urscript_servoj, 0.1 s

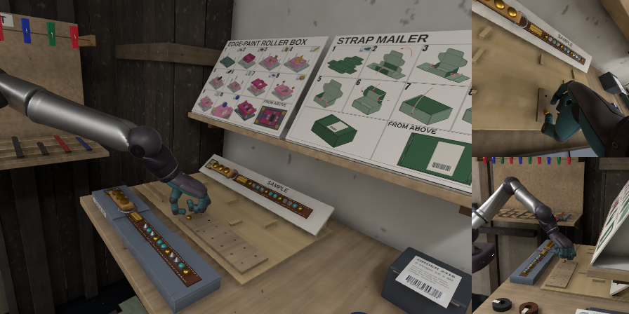R joints -46 49 -79 101 -111 -40 150, 593 -80 28, 0 0 -100, 90 -43 0, 10, tips 17 29 106, 18 65 107, 7 44 74, -10 40 66, -22 39 59. Torso joints 566. Base. Camera 207 -605 402, 69 66 -30, 71 -70 8
servoj([-0.8058, 0.8561, -1.3719, 1.7625, -1.9434, -0.7047, 2.6198])
rq_move(228)
set_thumb([0.017, 0.029, 0.106])
set_index([0.018, 0.065, 0.107])
set_middle([0.007, 0.044, 0.074])
set_ring([-0.010, 0.040, 0.066])
set_little([-0.022, 0.039, 0.059])
set_torso([0.566])
set_base([0.000, 0.000, 0.0000])

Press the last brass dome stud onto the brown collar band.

servoj([-0.8057, 0.8537, -1.3696, 1.7636, -1.9442, -0.7014, 2.6194])
rq_move(229)
set_index([0.017, 0.065, 0.107])
set_little([-0.021, 0.039, 0.058])
set_base([0.000, 0.000, 0.0002])
